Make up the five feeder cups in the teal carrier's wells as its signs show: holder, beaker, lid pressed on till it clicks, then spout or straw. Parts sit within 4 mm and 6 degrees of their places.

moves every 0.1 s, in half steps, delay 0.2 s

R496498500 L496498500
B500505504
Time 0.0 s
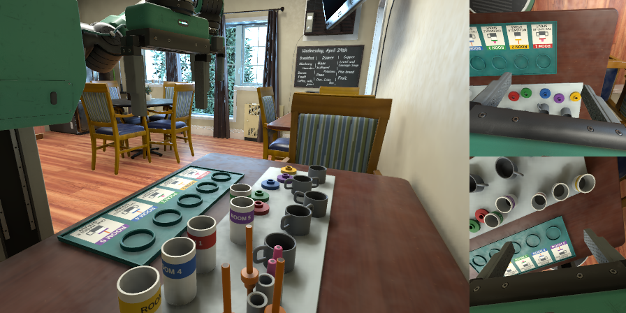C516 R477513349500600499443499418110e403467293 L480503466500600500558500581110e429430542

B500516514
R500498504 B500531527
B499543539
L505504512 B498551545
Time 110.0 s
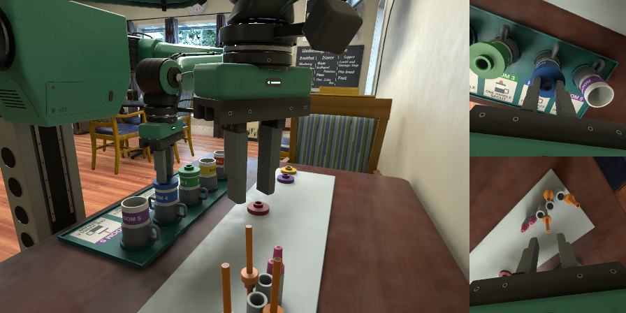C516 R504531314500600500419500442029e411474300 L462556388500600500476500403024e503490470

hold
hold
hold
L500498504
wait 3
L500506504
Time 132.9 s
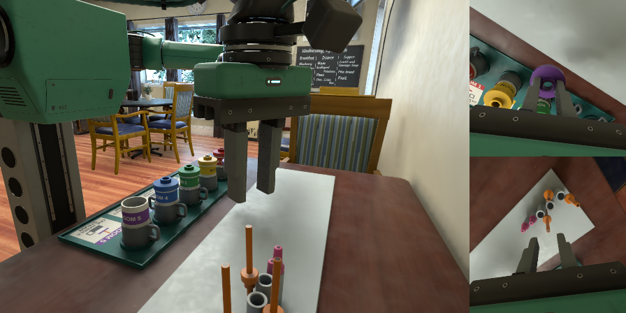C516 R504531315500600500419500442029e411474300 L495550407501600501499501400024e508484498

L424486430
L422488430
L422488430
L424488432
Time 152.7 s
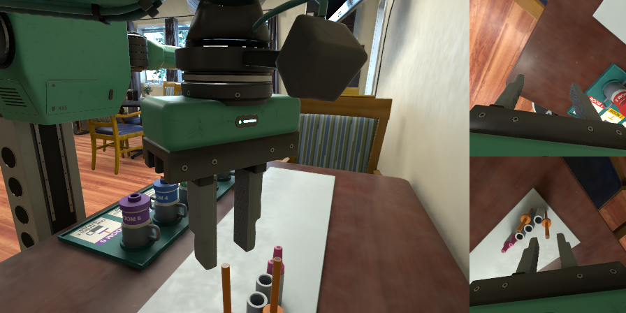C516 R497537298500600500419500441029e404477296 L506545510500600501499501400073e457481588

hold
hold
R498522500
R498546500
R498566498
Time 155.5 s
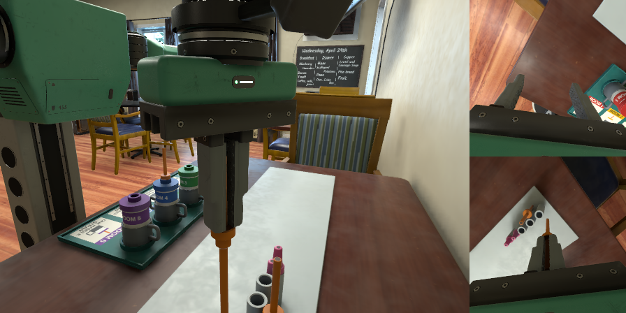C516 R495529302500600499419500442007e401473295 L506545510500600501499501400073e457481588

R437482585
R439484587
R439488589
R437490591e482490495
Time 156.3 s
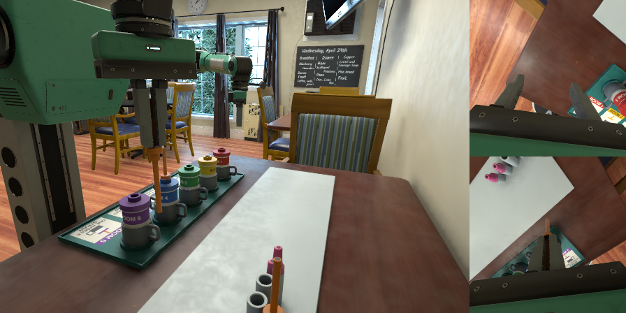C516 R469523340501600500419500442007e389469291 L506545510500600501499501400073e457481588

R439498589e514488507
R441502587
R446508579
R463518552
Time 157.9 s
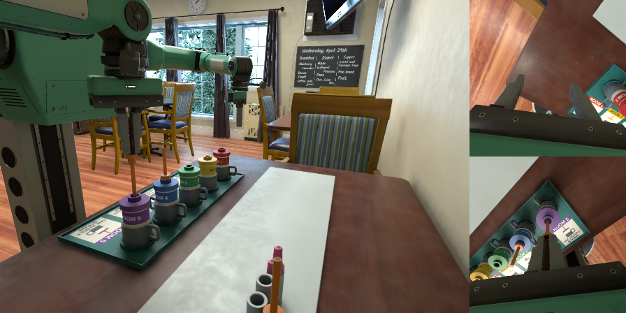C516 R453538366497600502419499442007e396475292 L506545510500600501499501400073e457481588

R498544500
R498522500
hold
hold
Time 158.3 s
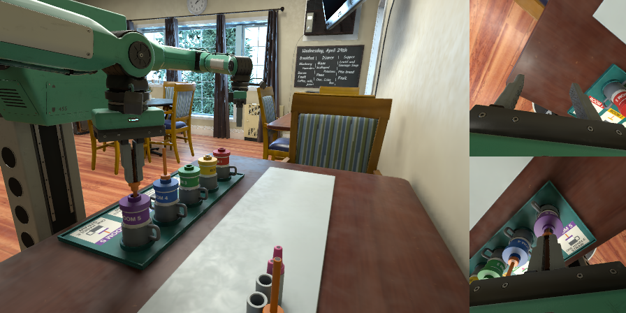C516 R453549366497600502419499441007e396480293 L506545510500600501499501400073e457481588

hold
R496502500
R494506500
R496508500
R498510498
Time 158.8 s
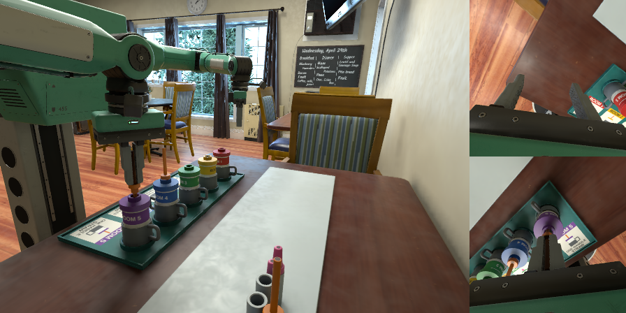C516 R453549366497600502419499441007e396480293 L506545510500600501499501400073e457481588

R498518498
R496524498
R496532498
R496542496
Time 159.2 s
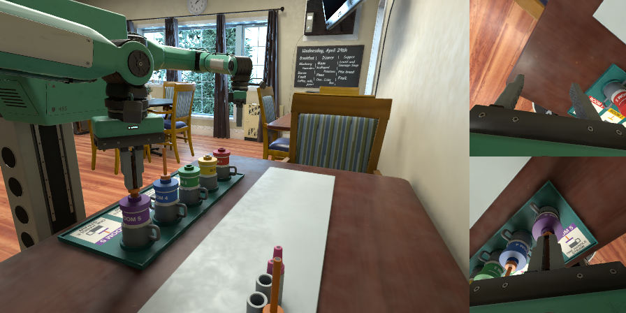C516 R452551366497600502419499441007e396481292 L506544510500600500499500400073e457481588

hold
R496532496
hold
hold
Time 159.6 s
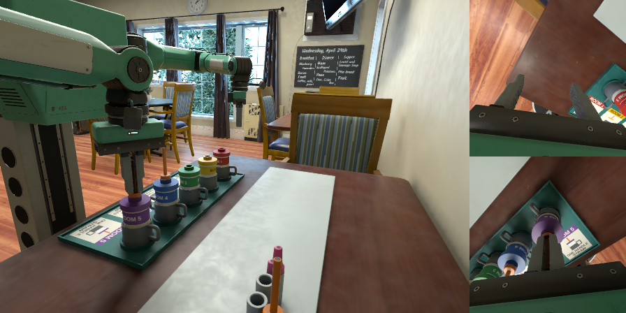C516 R453553365497600503419499441007e396482292 L506545510500600501499501400073e457481588

R494530498
R494536496
R494540496
R494544496
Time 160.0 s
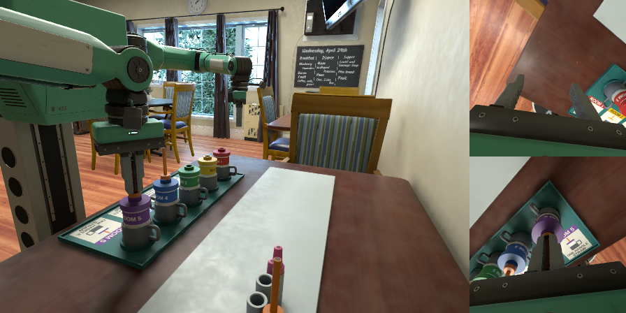C516 R452553365498600502419500441007e396482292 L506545510500600500499500400073e457481588

hold
R492546496
L500498496
hold
R494542496
R494522498
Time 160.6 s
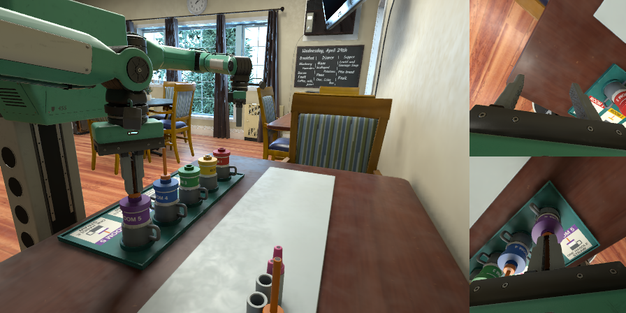C516 R452553365498600502419500441007e396483292 L506545510500600500499500400073e458481588

R494502500500500502515
R494498500
hold
hold
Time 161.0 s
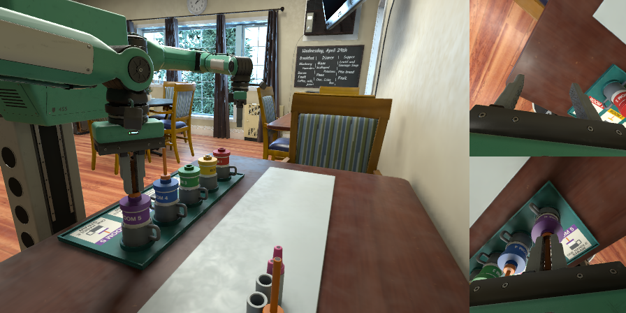C516 R452553365497600502419499441022e396482292 L506545509500600501498501400073e457481588

R498494502
R498472500
R498444500e498468500
R496420500e494456498
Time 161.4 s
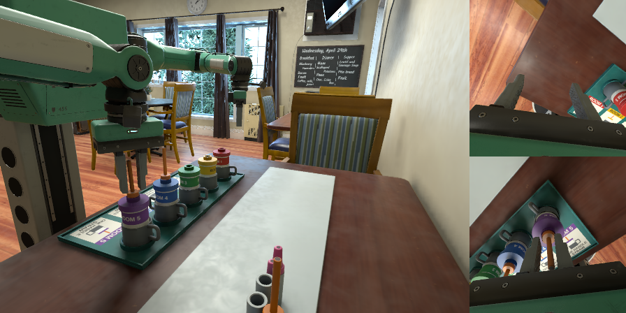C516 R452550365497600502419499441022e396481292 L506545510500600501499501400073e457481588

R500412496e492458498
R521436473e494474500
R545464446500500500507e494486500
R560482427
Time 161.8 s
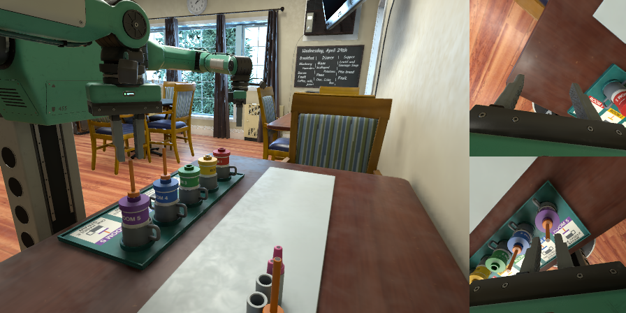C516 R454534363497600502419499441022e394473292 L506545510500600500499500400073e457481588

R566490419
R571496418498500498500
R573498416
R573498418
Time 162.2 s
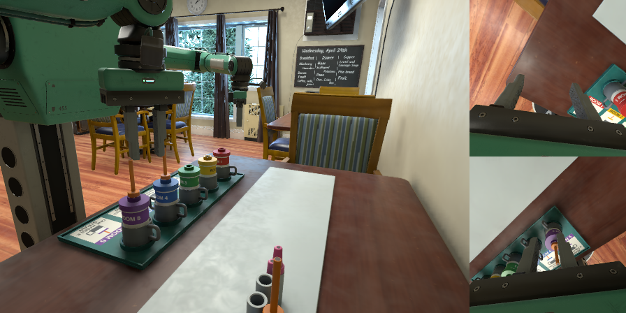C516 R469532346497600502419499441029e394473292 L506545510500600501499501400073e457481588

R573500416498500498500e524498509
R573502416e533498514
R573504416498500496500e539504516
R573506418e541508518
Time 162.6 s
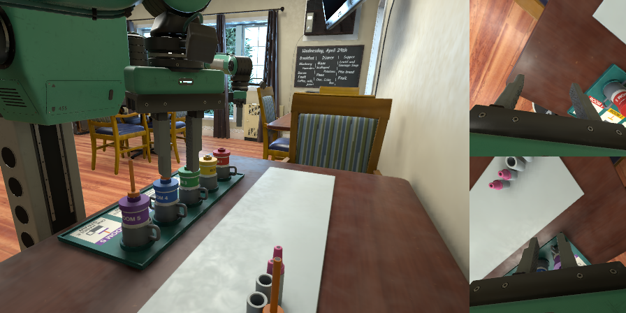C516 R485532328498600501419499441029e399473294 L506545510500600501499501400073e457481588

R573508418e551506525
R572512420498500498500
R568514424
R549520443
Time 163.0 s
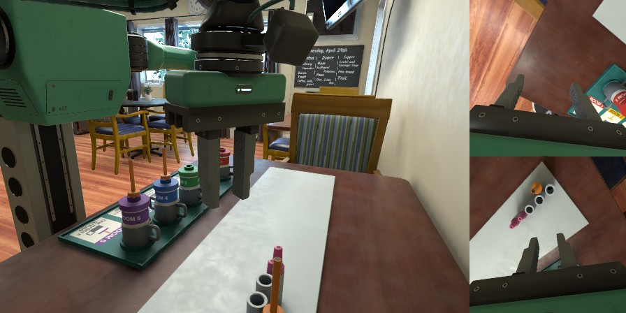C516 R501533310499600501419500442029e409474299 L506545510500600501499501400073e457481588

R530524464
R513516483498500498500
hold
hold
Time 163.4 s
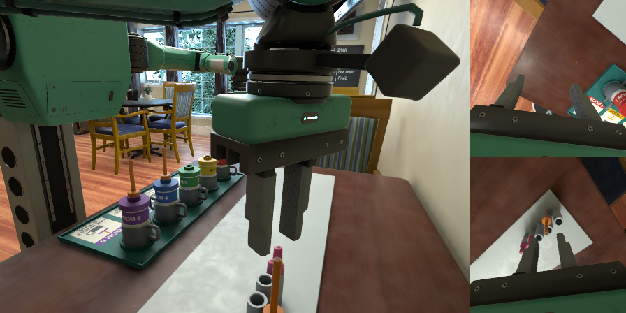C516 R509538301499600500419500442029e416477303 L506545510500600501499501400073e457481589

hold
R502522500
R502548500
R500568500
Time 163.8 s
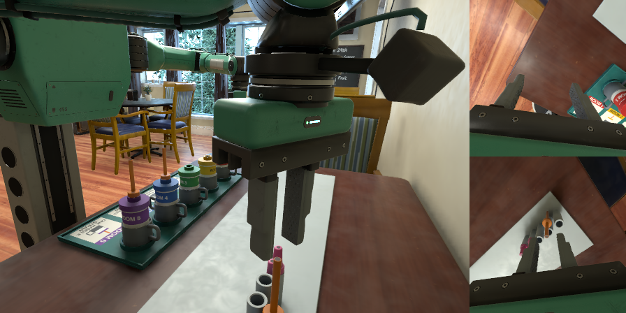C516 R509539301500600500419500441029e416478303 L506545510500600501499501400073e457481589

R498572500
R498560500
R498540500
R498518500
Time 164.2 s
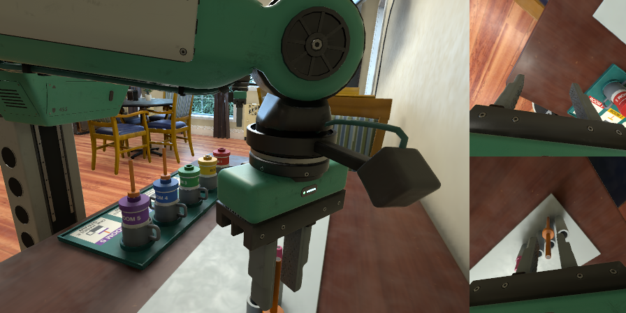C516 R510554301500600500419500441029e417485304 L506545510500600501499501400073e457481589

R498504500
hold
R496498500500500500478
hold
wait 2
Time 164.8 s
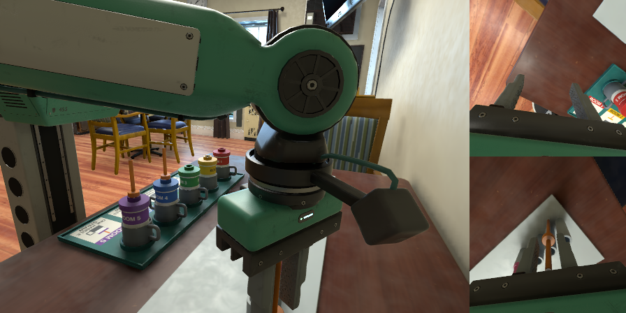C516 R510556301500600500419500441029e417486304 L506545510500600501499501400073e457481589

hold
hold
R498498500500500498497
hold
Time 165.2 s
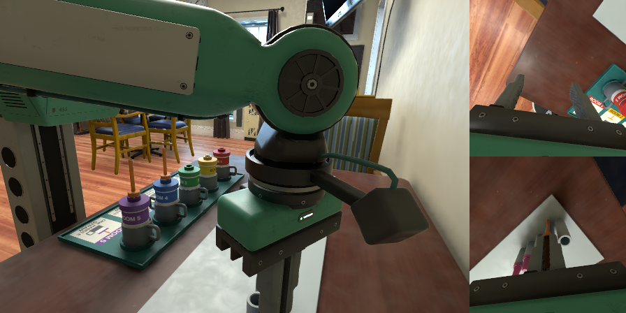C516 R510556301500600500419500441007e417486304 L506545510500600501499501400073e457481589

hold
hold
R498472500
R498440500
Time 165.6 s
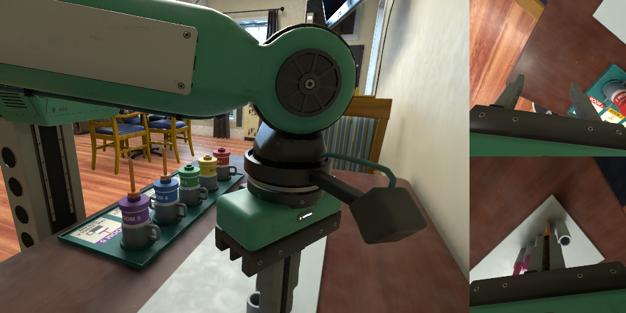C516 R510556301500600500419500441007e417486304 L506545510500600501499501400073e457481589

R498410500
R496400502
R494406508
R491426522
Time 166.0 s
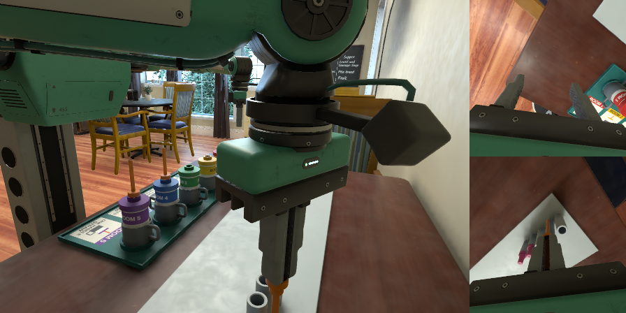C516 R510539301501600500419500441007e416478303 L506545510500600501499501400073e457481589

R487452553e498472500
R479472585
R474482603
R474486605
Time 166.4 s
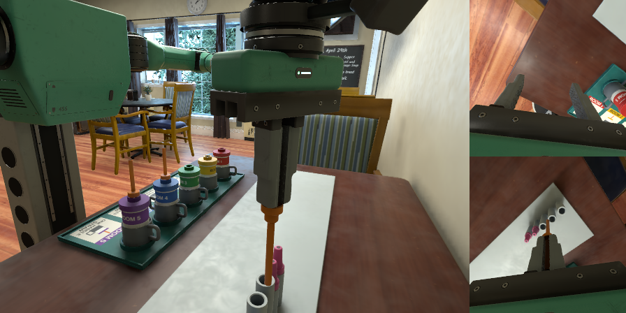C516 R507528312501600500419500441007e414472302 L506545510500600501499501400073e457481589

R474486607
R474488607
R474490609500500502500
R474490609
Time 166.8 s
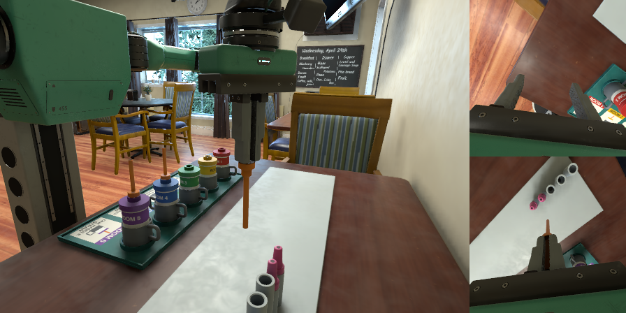C516 R502525335501600500419500442007e414470302 L506545510500600501499501400073e457481588

R474492607e529490522
R474492607e529484524
R474492607
R474492607
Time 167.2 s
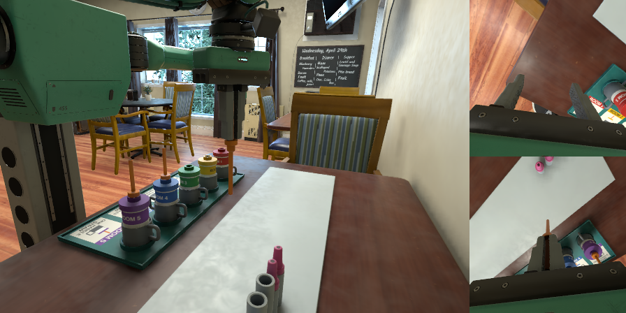C516 R497524359500600499419500442007e420468307 L506545510500600501499501400073e457481588

R474494605
R474494607
R474494607
R474494605
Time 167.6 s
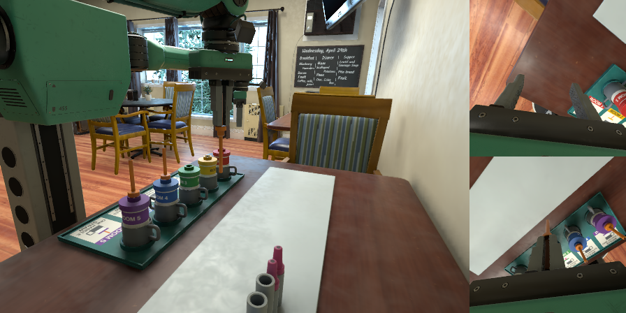C516 R492523383500600499419500442007e428466314 L506545510500600501499501400073e457481588

R474496605
R474496607
R474498607e548488569
R474500607
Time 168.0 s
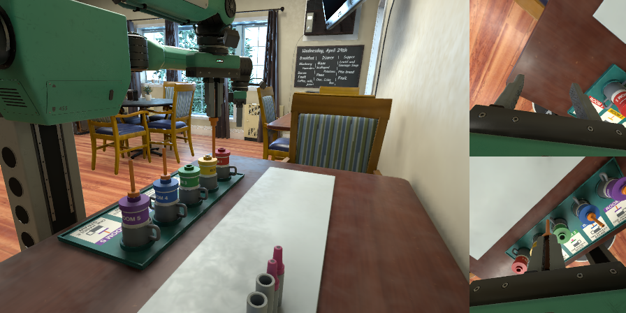C516 R487522406500600500419500442007e439464326 L506545510500600501499501400073e457481588

R474502603
R477506593
R483516563
R490524534
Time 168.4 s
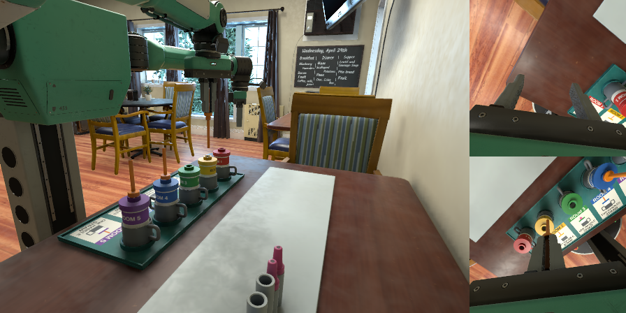C516 R482523429500600499419500442007e448463342 L506545510500600501499501400073e457481588

R495516510
R496504500
hold
hold
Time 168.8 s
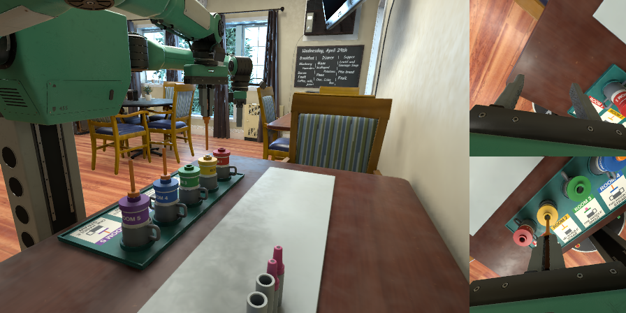C516 R481526433500600500419500442007e450464345 L506545510500600501499501400073e457481588

hold
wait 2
R498498496
hold
hold
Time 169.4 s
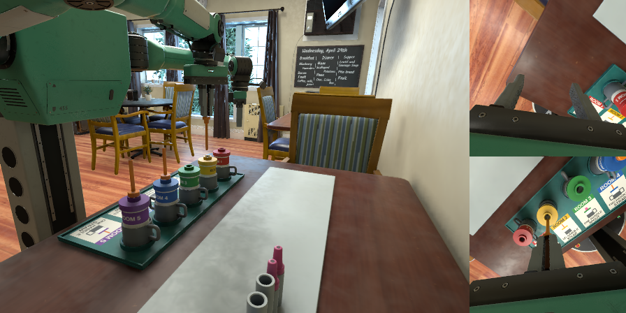C516 R481526433500600500419500442007e450465345 L506545510500600501499501400073e457481588

hold
R500514498
R502530498
R500544498
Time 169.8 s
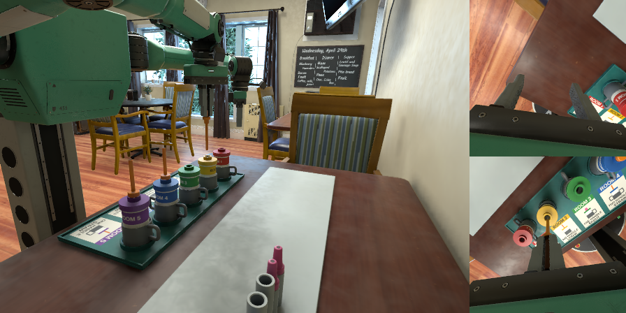C516 R481528433500600500419500442007e450465345 L506545510500600501499501400073e457481588

R498552500
R498562500
R498566500
R498558498
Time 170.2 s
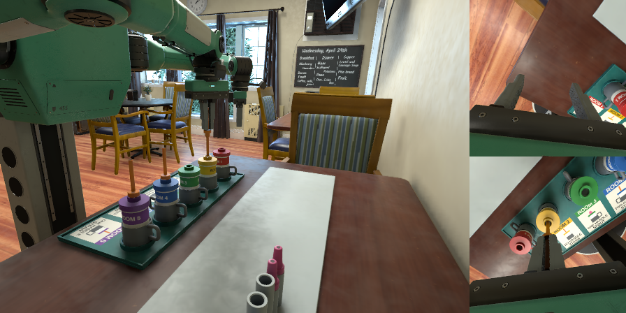C516 R482539433500600500419500441007e451472345 L506545510500600501499501400073e457481588

R498540498
R498520500
hold
hold
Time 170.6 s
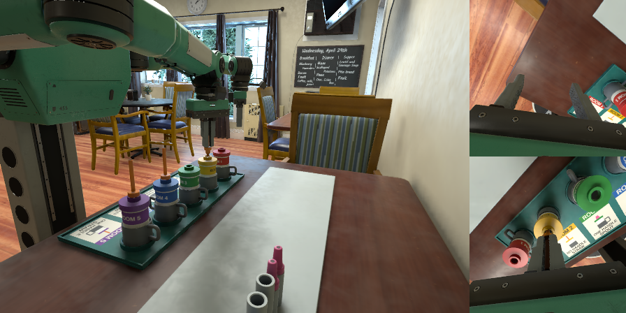C516 R482549432500600500419500441007e451477346 L506545510500600501499501400073e457481588

hold
R494500498
R494504498
R496510500
R496512500
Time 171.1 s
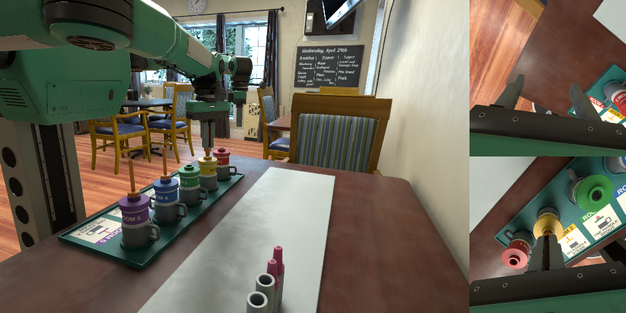C516 R481549432500600500419500441007e451477346 L506545510500600501499501400073e457481588

R496518500
R496522498
R496528496
R498528496
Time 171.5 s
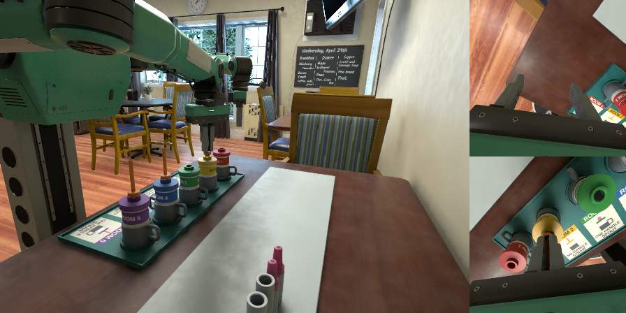C516 R481553433500600500419500441007e451479346 L506545510500600501499501400073e457481588

R498528496
hold
hold
R496532496
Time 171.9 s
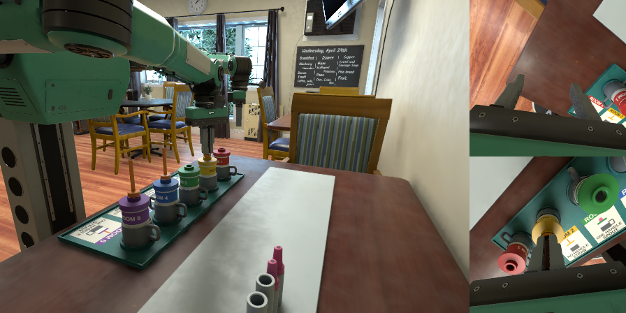C516 R481553432500600500419501441007e451480346 L506545510500600501499501400073e457481588

R496538496
R496542496
R496546496
hold
R496546494
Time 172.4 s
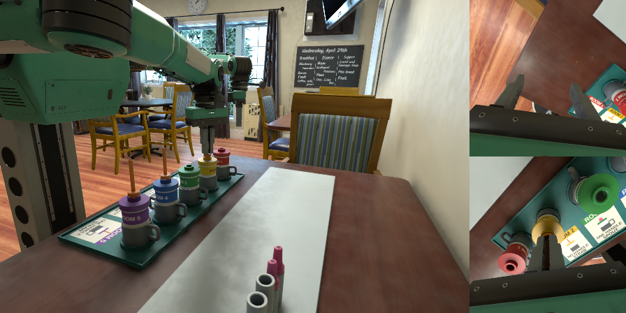C516 R481553432501600500419501441007e451480346 L506544510500600501499501400073e457481588

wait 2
R496524496
R496504498498500500515
R496502500
R496500500
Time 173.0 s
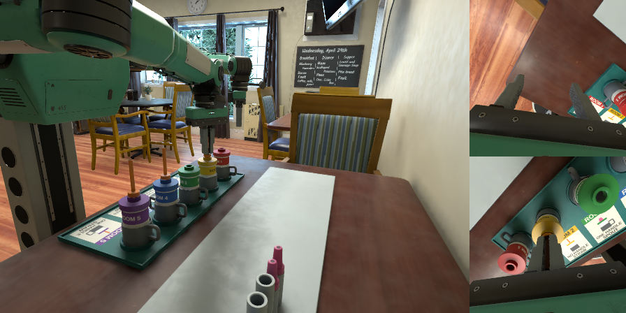C516 R481553432500600500419500441007e451480346 L506545510500600501499501400073e457481588

hold
R496494498500500500500
R498470498
R498442500
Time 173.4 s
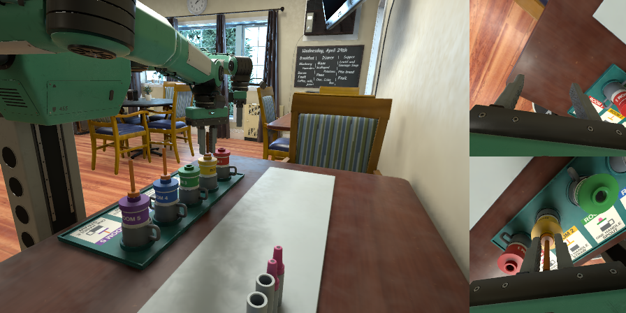C516 R481553432500600500419500441022e451480346 L506545510500600501499501400073e457481588

R496420500e496450498
R498412494500502500500
R508434464500508500500
R516462431500514500514
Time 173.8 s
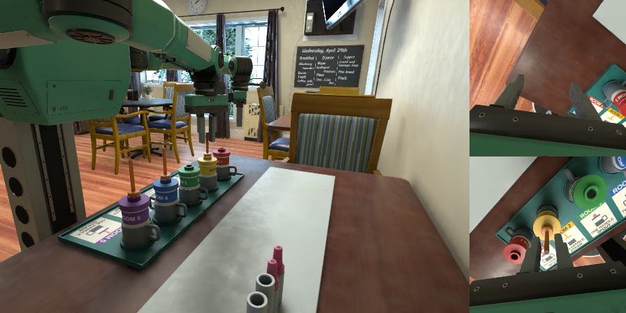C516 R481540432500600500419500442022e450470345 L506545510500600501499501400073e457481588

R521482407500516500500
R526488395500518500500
R526492393500520500500
R528494391500522500500
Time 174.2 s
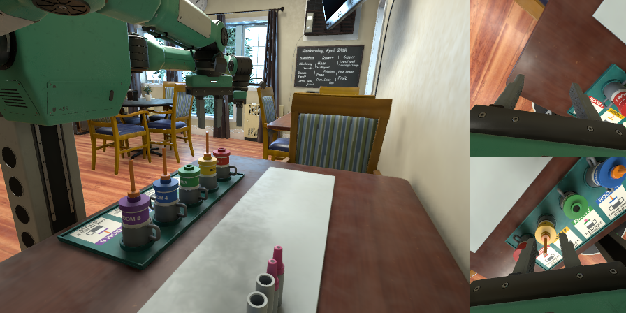C516 R485532417500600500413500450036e443468332 L506545510500600501499501400073e457481588

R526496393500520500500
R526496391500520500500
R526498391500520500500e460500456
R528500391498520500500e462496462
